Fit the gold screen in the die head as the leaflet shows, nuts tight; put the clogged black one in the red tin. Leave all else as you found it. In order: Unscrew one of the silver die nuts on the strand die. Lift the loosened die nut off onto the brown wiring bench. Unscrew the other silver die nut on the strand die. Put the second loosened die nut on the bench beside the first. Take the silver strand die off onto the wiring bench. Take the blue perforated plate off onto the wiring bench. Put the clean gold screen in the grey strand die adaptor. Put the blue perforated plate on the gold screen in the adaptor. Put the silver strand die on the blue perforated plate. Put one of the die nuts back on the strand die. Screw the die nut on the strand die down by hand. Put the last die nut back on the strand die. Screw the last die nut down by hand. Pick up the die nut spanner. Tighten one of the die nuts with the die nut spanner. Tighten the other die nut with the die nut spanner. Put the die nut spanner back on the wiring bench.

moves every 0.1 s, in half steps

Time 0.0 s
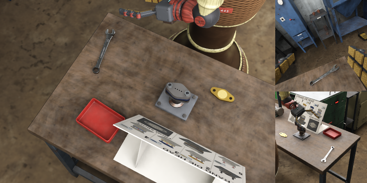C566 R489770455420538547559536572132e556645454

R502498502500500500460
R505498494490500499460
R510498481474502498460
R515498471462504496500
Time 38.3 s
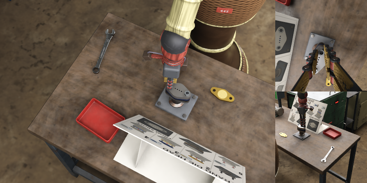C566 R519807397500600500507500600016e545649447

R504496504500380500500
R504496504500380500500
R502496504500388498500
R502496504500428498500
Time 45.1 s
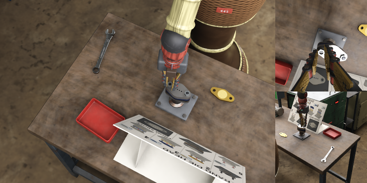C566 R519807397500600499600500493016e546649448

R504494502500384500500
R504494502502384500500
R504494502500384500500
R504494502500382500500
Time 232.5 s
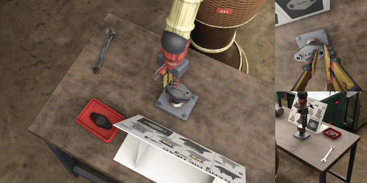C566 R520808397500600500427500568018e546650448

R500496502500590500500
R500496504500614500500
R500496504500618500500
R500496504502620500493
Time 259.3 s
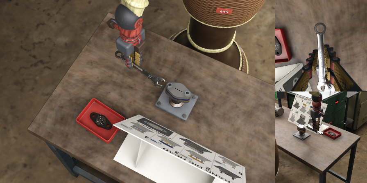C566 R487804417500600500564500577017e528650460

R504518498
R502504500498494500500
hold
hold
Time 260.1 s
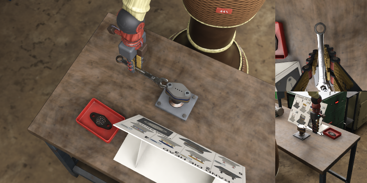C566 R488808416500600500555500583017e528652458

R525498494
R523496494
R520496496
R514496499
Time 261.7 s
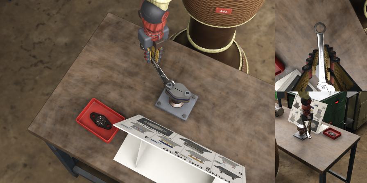C566 R505809425498600499590502543017e537646462

R553496517500538496500
R553498513500538496500
R553498509501538494500
R554498507501538494500
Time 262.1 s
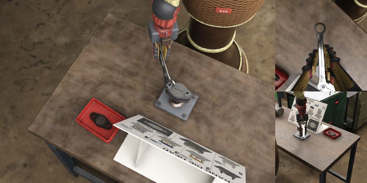C566 R514809427498600500599502517017e541644462

R556498503500538496500
R556498499500538496500
R557496495498538496500
R555496491498538496500
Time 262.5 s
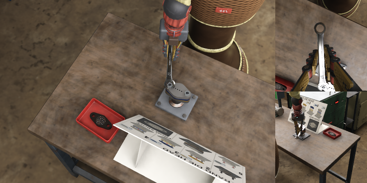C566 R521809428498600500600502492017e546643461

R553496489498536496500
R552498485498536496500
R552498481498538496500
R552496477496538496500
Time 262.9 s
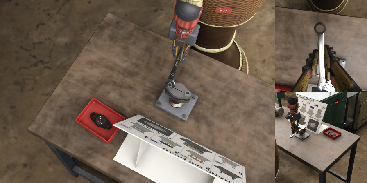C566 R529809426498600501594502465017e551642458

R549496472496538496500
R547496470496538496500
R545496466496538496500
R544496464496538496500
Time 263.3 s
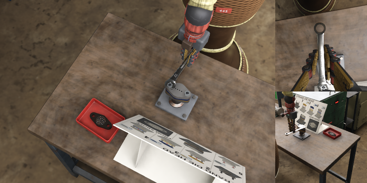C566 R537809422498600501581503441017e555643456

R542496460496538496500
R540496456494538495500
R537496453494538495500
R533496453494536495500
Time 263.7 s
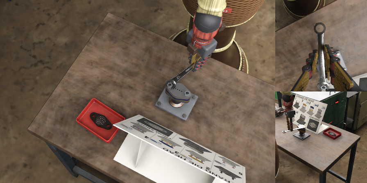C566 R544809416498600503559503420017e559644452

R526496462494524495500
R517496471
R512496479492504495500
hold
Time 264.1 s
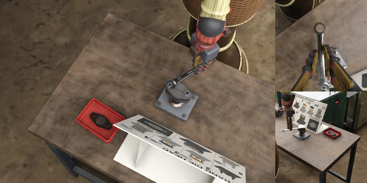C566 R545809413499600503551503414017e560644451

hold
R507496491494496497500
R504496498494492497500
R500496504494490497500
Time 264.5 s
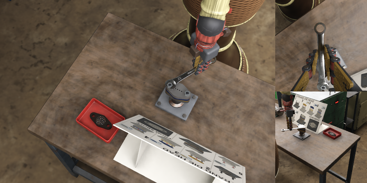C566 R545809413499600502551502414017e560644451

R499494512496490498500
R506494521498490498500
R516494526
R520492524
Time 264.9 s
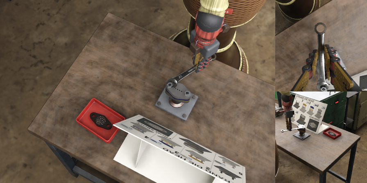C566 R546809416500600500555500417017e560643454

R518492524500496500500
R508492521498484500500
R496490520500472500500
R488490519500464500500
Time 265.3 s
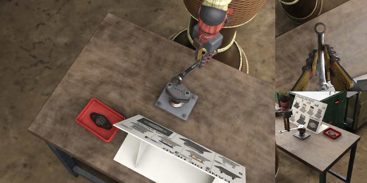C566 R549808420500600500561500421017e560641456

R486490517500464500500
R486494517500464500500
R487494515500464500500
R485496515500462500500
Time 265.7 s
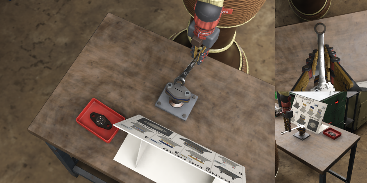C566 R546807423500600500579500439017e559640458

R485496513500462502500
R483498510500464502500
R481500508500464502500
R481502506500464500500
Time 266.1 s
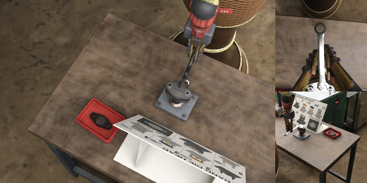C566 R542807425500600500594500465017e556640459

R481502506500466500500
R487500505500478500500
hold
hold
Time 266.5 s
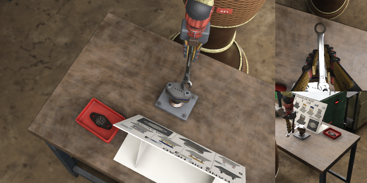C566 R539808426500600500598500481017e555641459

hold
R503498490
R502502482
R502500476
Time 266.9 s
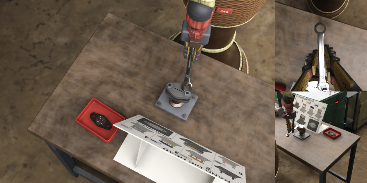C566 R540808424500600500598500481017e555642458

R502498478
R500494474
R499494468
R497494468
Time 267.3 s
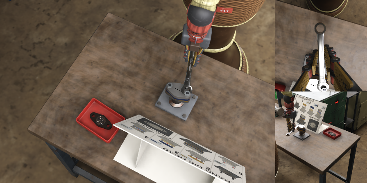C566 R540808420500600500598500480017e555643455

hold
hold
hold
R512494497496508500500
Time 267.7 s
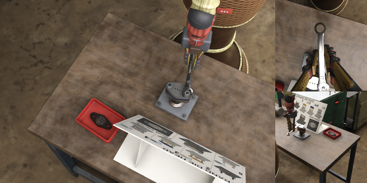C566 R540809419500600501598500480017e555643455

R525496494498520500500
R537494487498530500500
R542494484498534500500
R544494480498538500500
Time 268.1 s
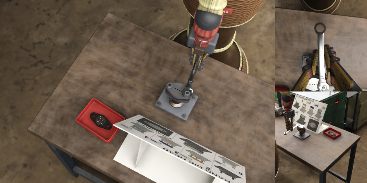C566 R546809417499600501592501461017e559643454

R542496478498538500500
R541496474496538498500
R539494471496538498500
R537494467496540498500
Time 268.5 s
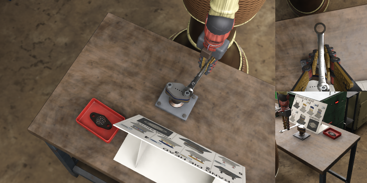C566 R552809414499600501580502440017e564643451

R535494465496540498500
R534494461496540498500
R530494459496540498500
R528494456496540498500
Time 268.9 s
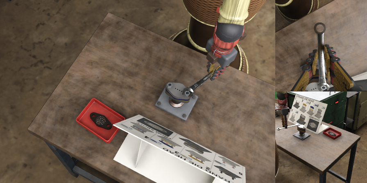C566 R558809408499600502560502420017e568645448

R524494454496540500500
R523494452494540499500
R519494450494540499500
R515494447494542499500
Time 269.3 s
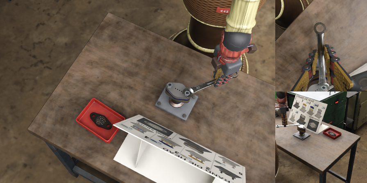C566 R563809401499600503536503407017e571647444

R511494445494542499500
R507494442492542499500
R503494442492542499500
R500492440492542499500
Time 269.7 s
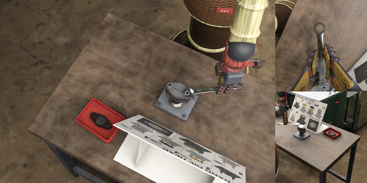C566 R565809393499600503509503400017e572649441

R496492439492542499500
R492492439492544499500
R486492438490544501500
R482492438490544501500
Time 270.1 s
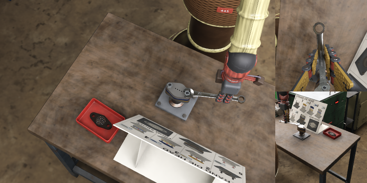C566 R564809383500600504477504403017e571653437

R478492440490544501500
R472492439492544503500
R467492441492544503500
R463492442492544503500
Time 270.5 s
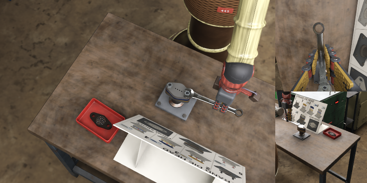C566 R562809375501600504451504413017e569656433

R461492448489540505500
R468492461489528505500
R476490474
hold
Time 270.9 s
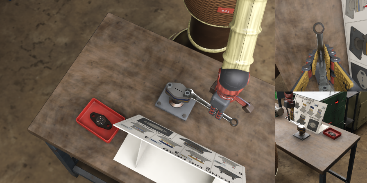C566 R559809371502600504436504423017e567658432

R482490480
hold
R485490485492502503500
R491490489492498503500
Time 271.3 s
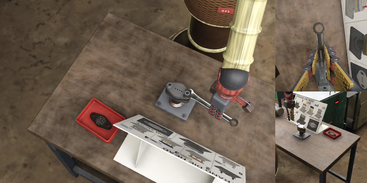C566 R559809371502600503436503423017e567658432

R496490496494494503500
R502490502494490503500
R510490503496492504500
R520488498
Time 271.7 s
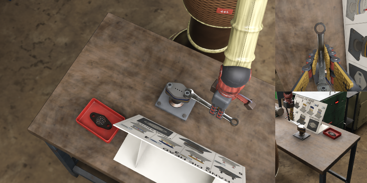C566 R559809371500600501440501420017e568656433

R529488493
R529490493
R520482496
R506460501498502500500
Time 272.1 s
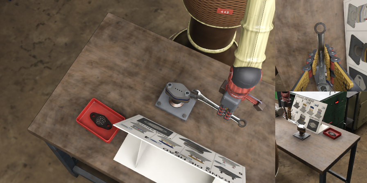C566 R565807369499600500441500419016e572655433

R483448512498510498500
R455456534500518498500
R429476552502522498500
R412488560502522500500
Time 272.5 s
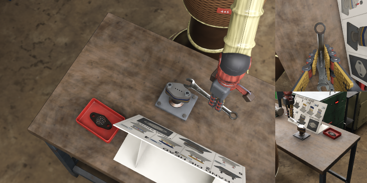C566 R555800376501600500431500427016e568648440

R405496565502524502500
R405496567502524502500
R405496567500524502500
R405496567500524502500
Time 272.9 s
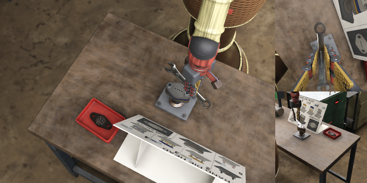C566 R536800389501600499420500440016e558645446

R405498569502524502500
R405496567502524502500
R405496567502524500500
R405496567502524502500
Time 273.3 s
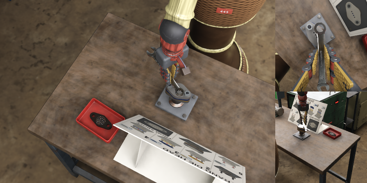C566 R517800402501600500411501454016e547644453

R405496567502526502500
R405496565502526502500
R405496565500524502500
R405496565500524502500
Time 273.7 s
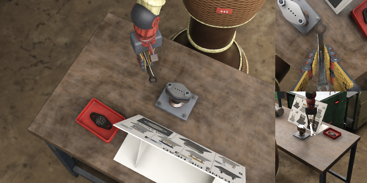C566 R497800415501600499404501471016e536644460

R407496566502524502500
R407496566502524502500
R407496566502524502500
R407496566502524502500
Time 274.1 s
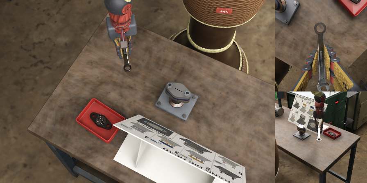C566 R480800427501600499401501485016e526646468

R407498566502524502500
R409504566502526502500
R416520560502528502500
R431546550502528502500
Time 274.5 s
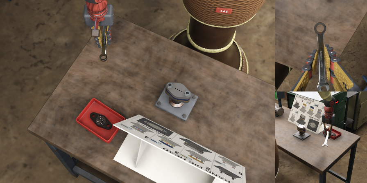C566 R459803441501600500400501506016e515650475

R455570534502526502500
R478586518500524502500
R493590505500522502500
R502592502500522502500
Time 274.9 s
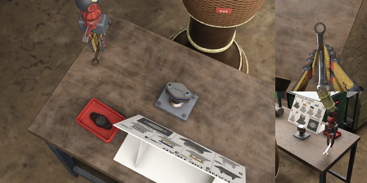C566 R455818444501600500402501521016e506663474

R502582500500516502500
R504568500500508502500
R504548500
R504532500
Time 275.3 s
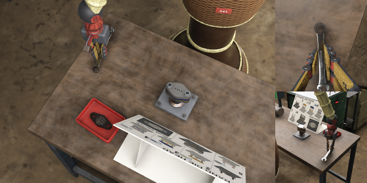C566 R454833444501600500404501528016e501674471

R504518502
hold
hold
R502496500502502500500
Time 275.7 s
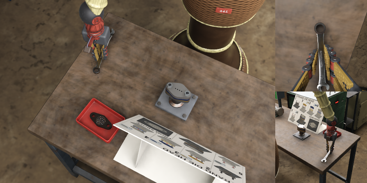C566 R455836444500600500404500528016e500676471

hold
hold
R502498502500500500528
hold
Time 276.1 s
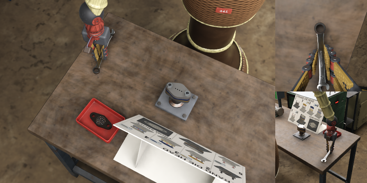C566 R455836444500600500404500529016e500676471

hold
hold
hold
hold
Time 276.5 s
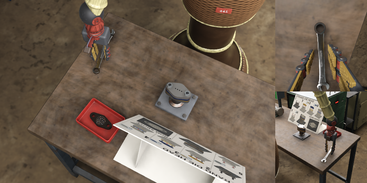C566 R455836444500600500404500529037e500676471

hold
hold
R502492500
R502474500
R502448500
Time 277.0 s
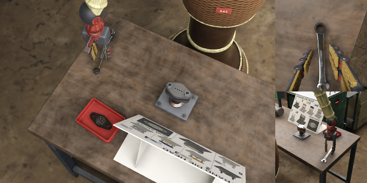C566 R455835444500600500404500529045e501675471

R502422502500496502500
R506410505497490506500
R508402505495482510500
R511400507493474513500
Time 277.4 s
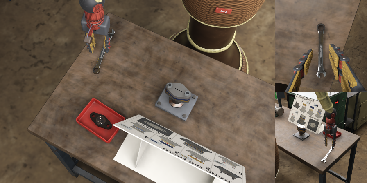C566 R455821444497600499403498524045e508661474

R509402507492470517500
R511408507494468520500
R511412507496466520500
R512414505496468520500
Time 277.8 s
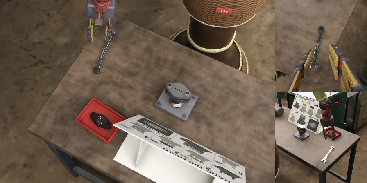C566 R457802445485599492401485504045e520645481

R510428505497474516500
R508448505499482512500
R504474504499490506500
R502490502
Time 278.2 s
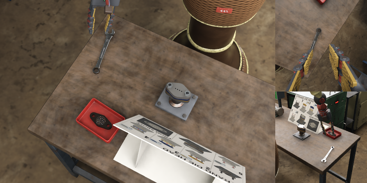C566 R459789446476596486404474487045e528637486

hold
hold
hold
hold
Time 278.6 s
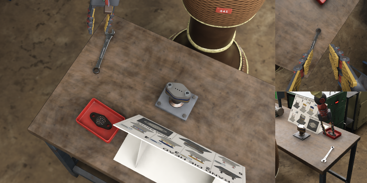C566 R458789446476596486404475487045e528637486

R504496502
R504496502
R504496502
hold
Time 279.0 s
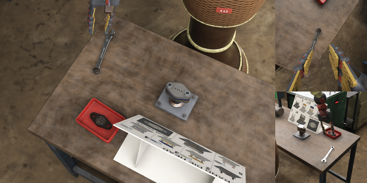C566 R459789446476596486404475487045e528637486

hold
hold
hold
hold
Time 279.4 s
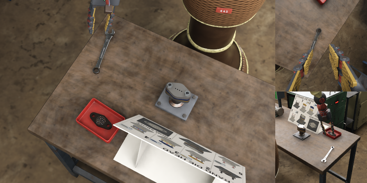C566 R459789446476596486404475487045e528637486

done
